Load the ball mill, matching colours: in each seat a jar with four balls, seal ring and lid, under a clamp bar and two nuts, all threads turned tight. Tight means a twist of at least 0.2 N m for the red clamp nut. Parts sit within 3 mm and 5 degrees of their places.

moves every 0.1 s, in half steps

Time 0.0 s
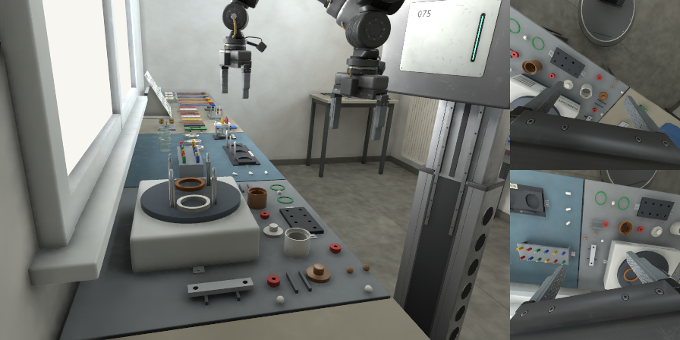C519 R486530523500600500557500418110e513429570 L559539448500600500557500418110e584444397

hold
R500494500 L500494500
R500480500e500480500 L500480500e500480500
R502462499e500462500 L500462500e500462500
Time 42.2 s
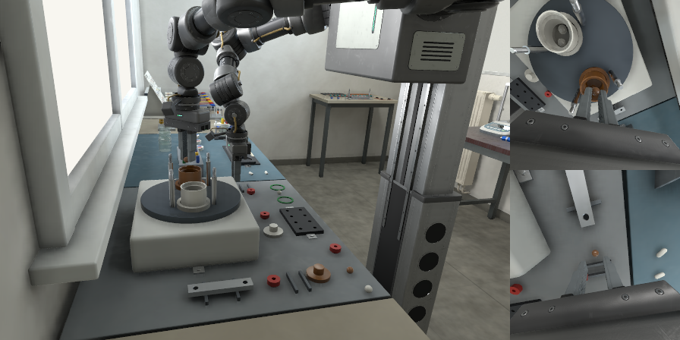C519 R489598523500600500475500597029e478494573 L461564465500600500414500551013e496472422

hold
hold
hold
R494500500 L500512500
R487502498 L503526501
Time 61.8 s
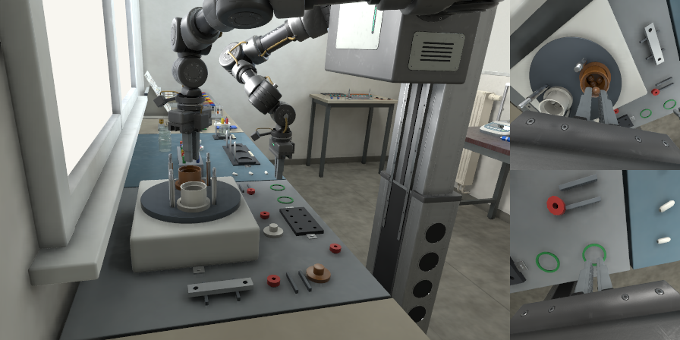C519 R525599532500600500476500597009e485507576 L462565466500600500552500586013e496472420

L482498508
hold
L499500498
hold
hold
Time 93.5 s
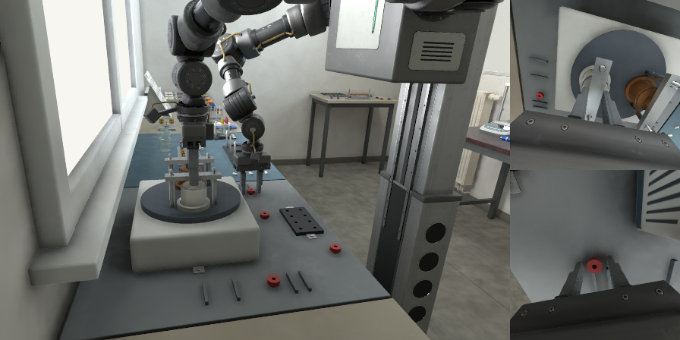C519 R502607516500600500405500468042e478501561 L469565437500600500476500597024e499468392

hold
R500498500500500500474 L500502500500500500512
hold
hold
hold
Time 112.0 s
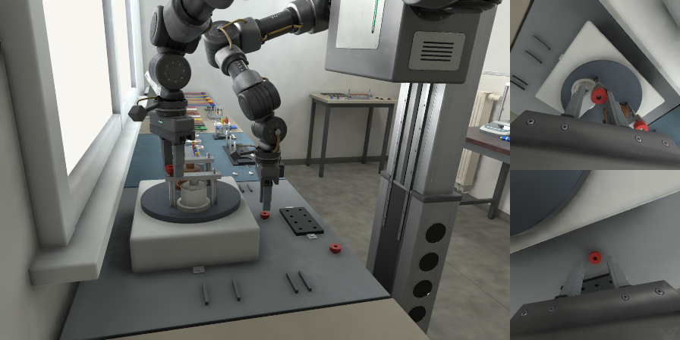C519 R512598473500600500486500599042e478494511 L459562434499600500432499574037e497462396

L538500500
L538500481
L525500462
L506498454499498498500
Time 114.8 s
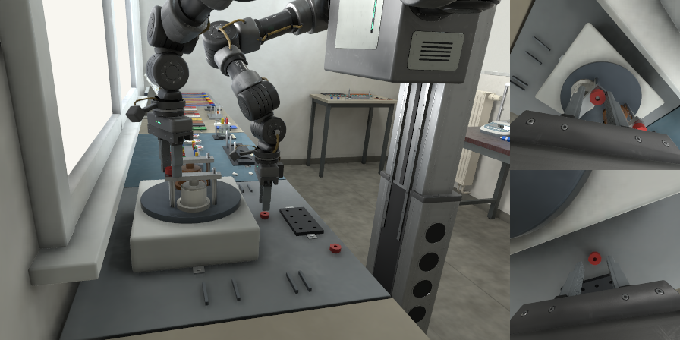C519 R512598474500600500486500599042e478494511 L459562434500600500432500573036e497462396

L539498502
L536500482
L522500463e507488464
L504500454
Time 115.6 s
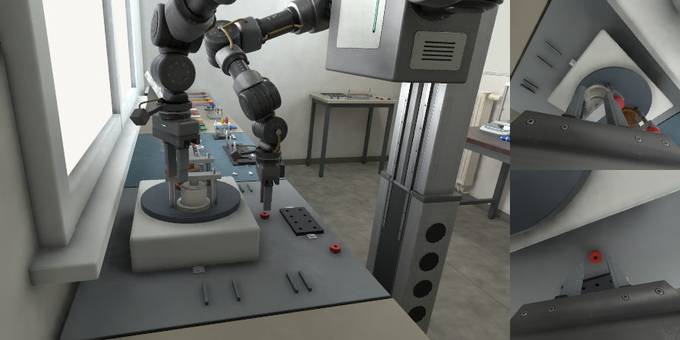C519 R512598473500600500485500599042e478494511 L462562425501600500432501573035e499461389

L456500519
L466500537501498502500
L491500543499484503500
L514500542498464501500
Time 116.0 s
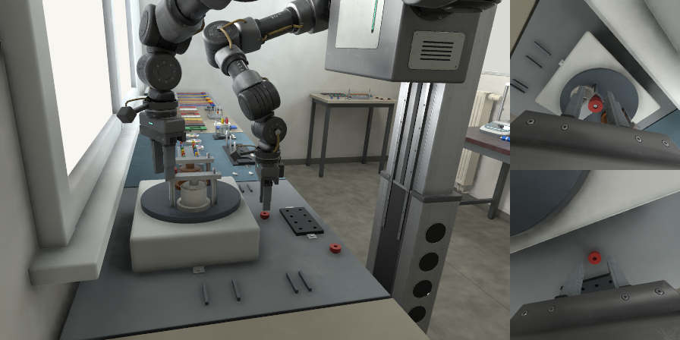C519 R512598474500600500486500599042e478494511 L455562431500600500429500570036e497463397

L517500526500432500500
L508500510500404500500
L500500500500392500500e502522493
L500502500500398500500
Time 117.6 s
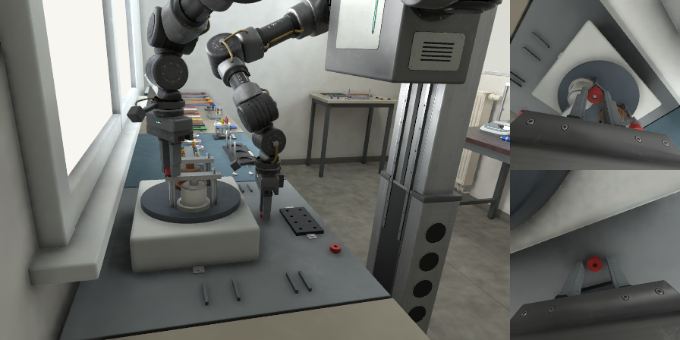C519 R512606474500600500486500599042e481502514 L457563434500600500436500577025e497463398

R502510499 L500498500500608500500
L500498500500608500500e499482509
R500500500 L500498500500610500500
L500498500500608500500e500496500
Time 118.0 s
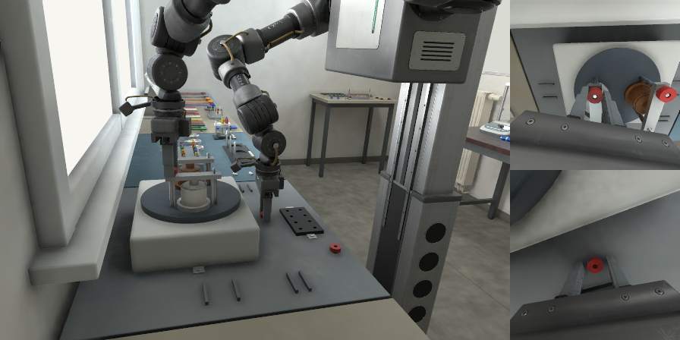C519 R513607473500600500486500599042e481503514 L457563434500600500501500600025e497458401

L500498500500608500500e501506496
L500498500502608499500e501504497
L500498500502610499500e500496500
L500498500500610500500e499500498
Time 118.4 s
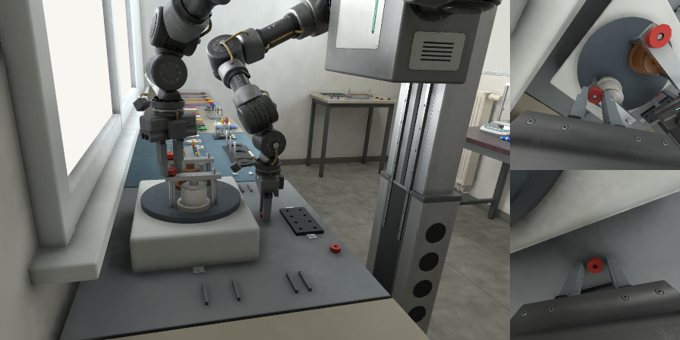C519 R512607473500600500486500599042e481503514 L457563434500600500578500562024e497459400

L500498500500608500500e499500498
L500498500500602500500
L499498498500568500500
L499498498500528500500
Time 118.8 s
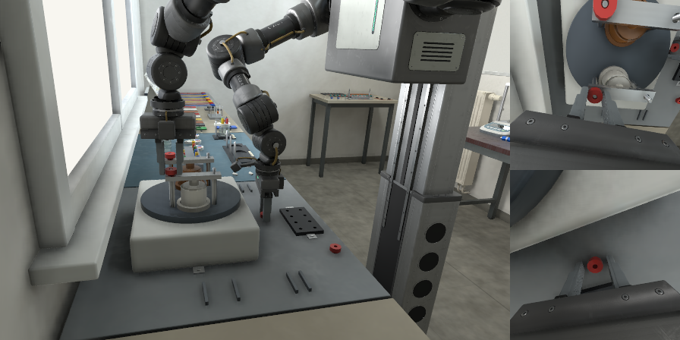C519 R513607473500600500486500599042e481503514 L457563434500600500600500510026e497458401

hold
hold
L500498500500546500500e500508494
L500498500500584500500e499510492
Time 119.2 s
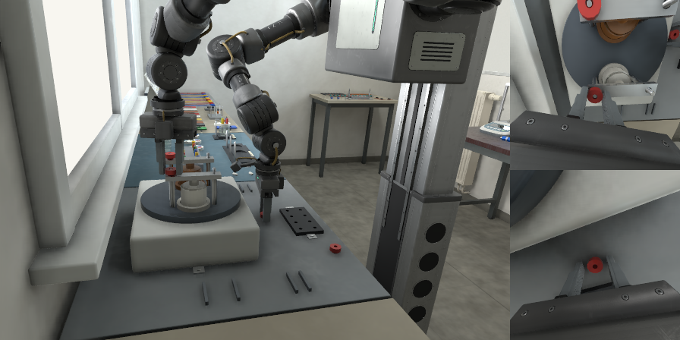C519 R513607473500600500486500599042e481503514 L457563434500600500599500488027e497458401

L500500500500564500500
L500500500500526500500
hold
hold
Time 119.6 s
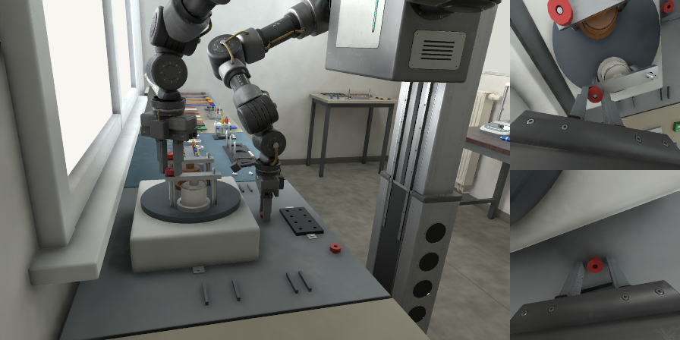C519 R513607473500600500486500599042e481503514 L457563434500600500595500468025e497459401

L500500500500544500500
L500500500500582500500
L500500500500564500500
L501500502500528500500
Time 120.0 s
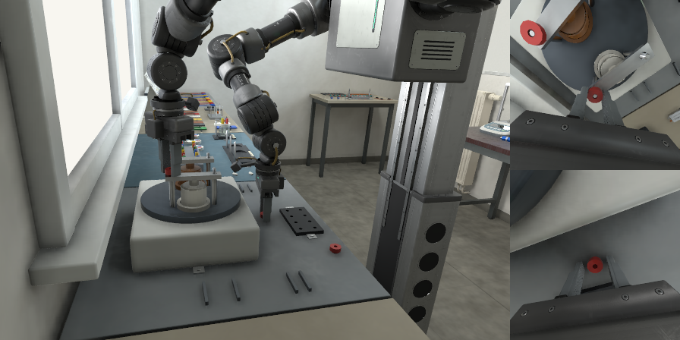C519 R513607473500600500486500599042e481503514 L457563434500600500576500435026e497456402

hold
hold
R500500500500500500474 L500500500500502500511
hold
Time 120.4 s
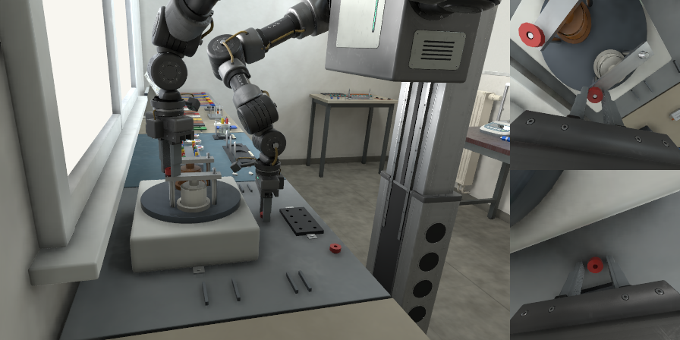C519 R513607473500600500486500599037e481503514 L457563434500600500575500434026e497456402

hold
hold
hold
L500498500
R498492501500498500500 L502492499500498500500
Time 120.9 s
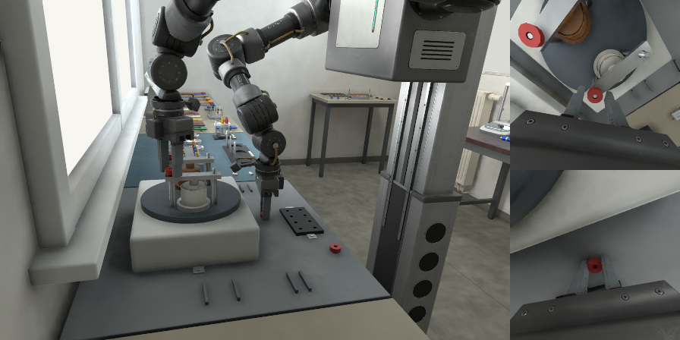C519 R512607473500600500486500599024e481503514 L457563434500600500575500433037e497456402

R496480499500496500500 L505482496500494500500
R489464497500492500500 L515472489500486500500
R482450497500486500500 L527468480500474500500
R473436496500480500500 L541466470500460500500
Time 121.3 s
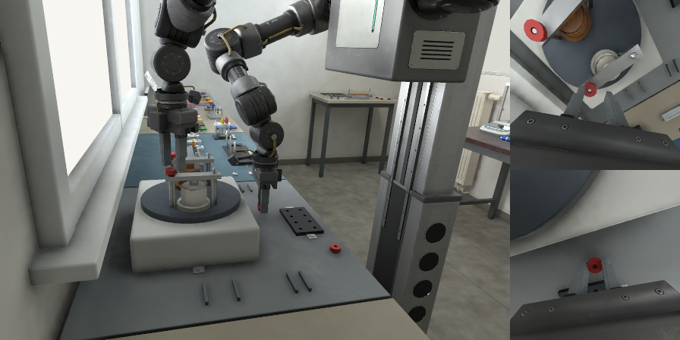C519 R511601473500600500481500598024e478497514 L459558433500600499579500439037e498452398

R466424494502474499500 L552468460500448500500
R458418495502468499500 L562472452500436500500
R454424496500466500500 L571482447500428500500
R452428495500464500500 L578490443502422499523
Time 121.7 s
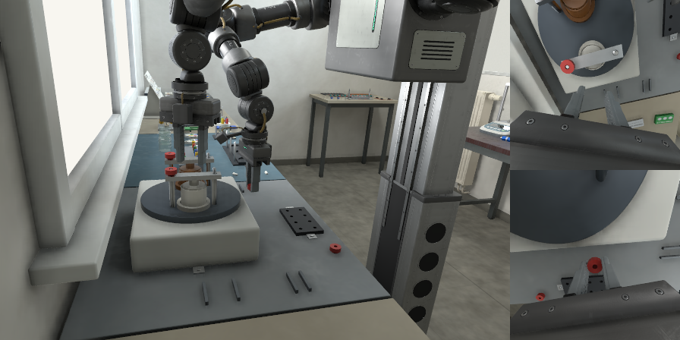C519 R502584472500600500459500591024e473482516 L473552422499600500598501482037e503448381

R452432495500464500500 L580494442502420499500
R453436492500466500500e489430506 L579494445499422498500
R451436493500464500500 L580494442499422498500
R452438495500464500500 L578494443499422498500
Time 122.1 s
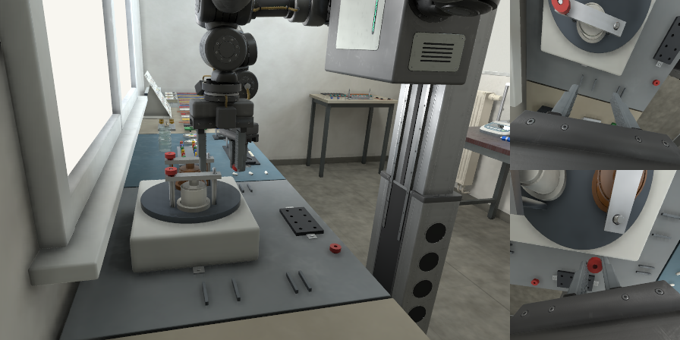C519 R492570471500600500436500577024e471467518 L489551410500600500592500539060e512449363

R452442495500464500500 L578492443500420500500
R452452495500466500500 L572494449500426500500e550496441
R450458495500466500500 L561494455499436498500
R454468496500468500500 L548496465499452498500
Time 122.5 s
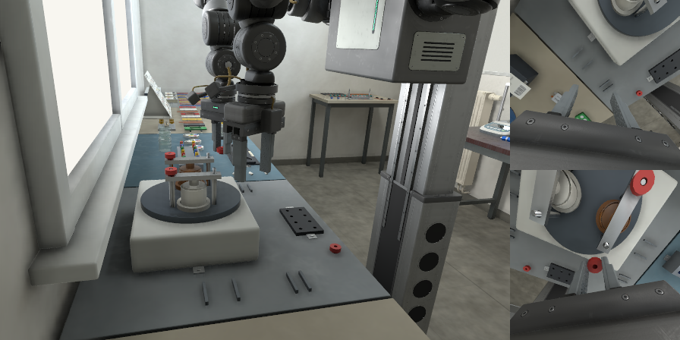C519 R481559470500600500418500558024e470456520 L504549398500600500559500581060e523449350

R461480496500472500500 L536498475500464500500
R469488495500478500500 L522498484500478500500
R478494497500482500500 L508500493499490498500
R487498498501488502500 L502500499
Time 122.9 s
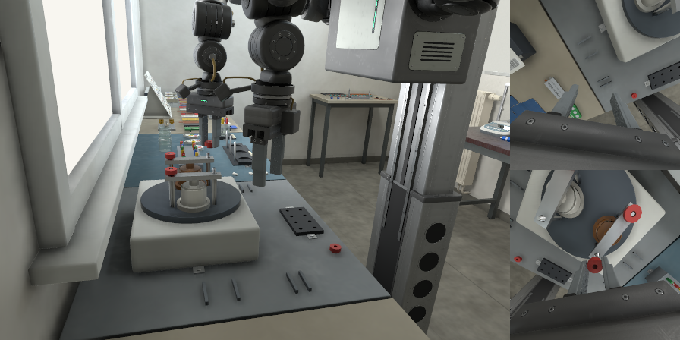C519 R474556469500600500410500543024e470453521 L509549395500600500544500590060e528449345

R494500500
R498500501500500500500
hold
hold
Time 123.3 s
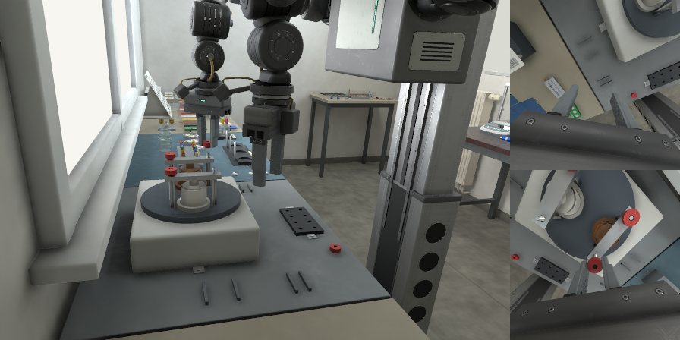C519 R473556469500600500409500541024e471453520 L509549395500600500544500590060e527449345

hold
R501510502
R501520504
R501524502 L500500500
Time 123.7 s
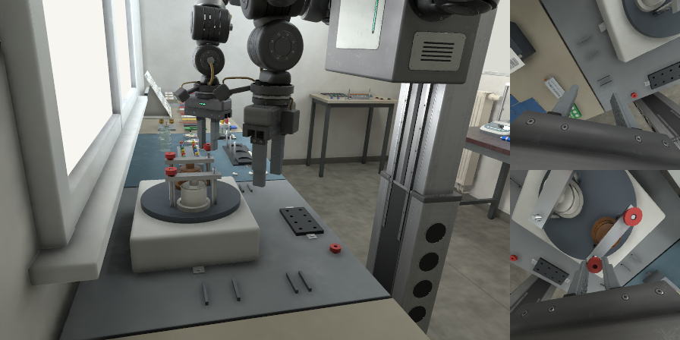C519 R474558469500600500409500541024e470454520 L509549395500600500544500590060e527449345

R500522500
R502518499
R500512500500508500500
R500506500500544500500
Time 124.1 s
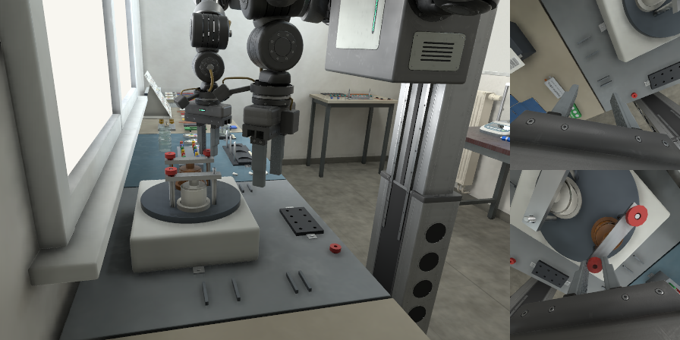C519 R474561469500600500411500546024e470458520 L509549395500600500544500590060e527449345

R501502502500584500500
R501502502500606500500e496522512
R501502502500602500500
R501502502500564500500
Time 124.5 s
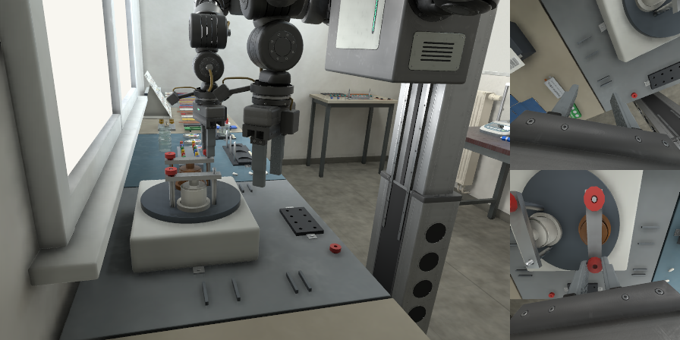C519 R474561469500600500455500589024e470462522 L509549395500600500544500590060e527449345

R501502502500528500500
hold
hold
R501502502500500500512
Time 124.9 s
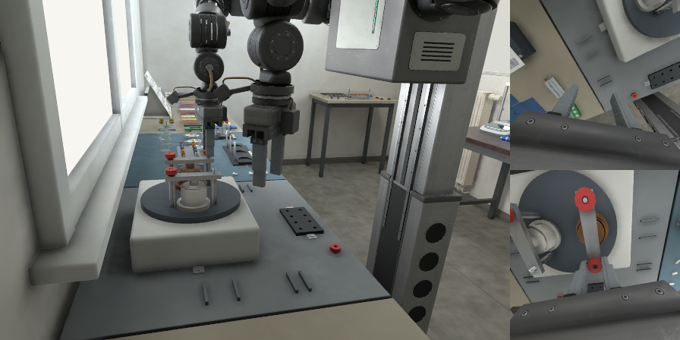C519 R474561469500600500466500594024e470463522 L509549395500600500544500590060e527449345

R500502500
R502504493
R507504489
R522502495
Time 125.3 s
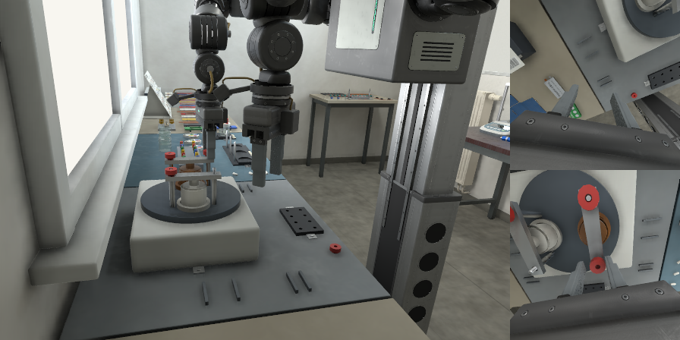C519 R475562468500600500466500594036e470463521 L509549395500600500544500590060e527449345

R534500499
R538500487
R529500467
R512500454
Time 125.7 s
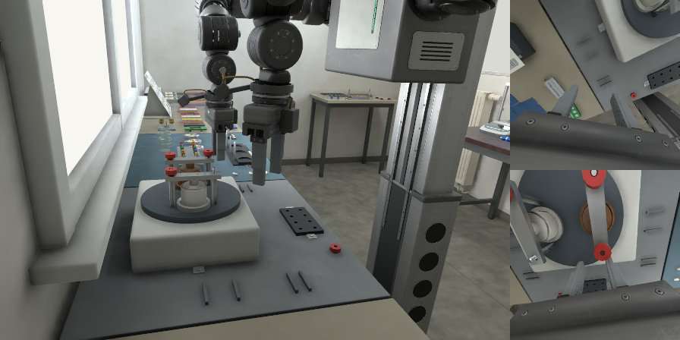C519 R481562466500600501466500594037e471464518 L509548396500600499544500590060e527449345

R489498453
R467498464
R452498482
R454498501
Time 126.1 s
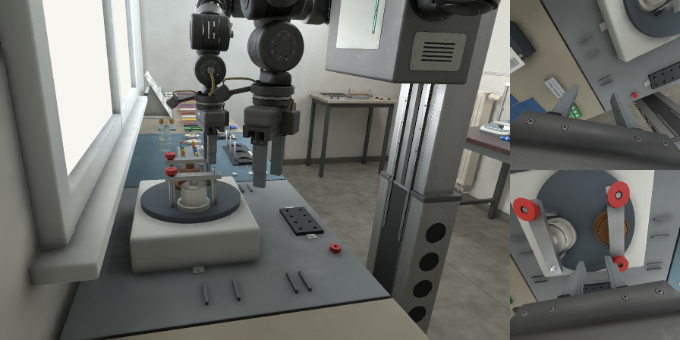C519 R475562459501600500466500594035e472464513 L509549394500600500544500590060e528449345

R465500516
R473500534
R487500544
R512500542
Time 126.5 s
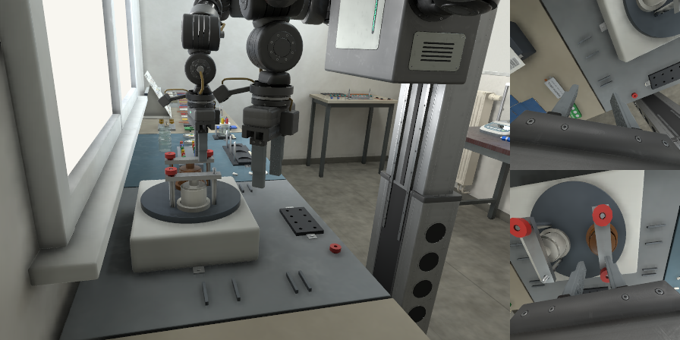C519 R470562464500600500466500594036e471464518 L509549394500600500544500590060e527449345

R535500535e494494519
R549498520
R546498506
R536500488
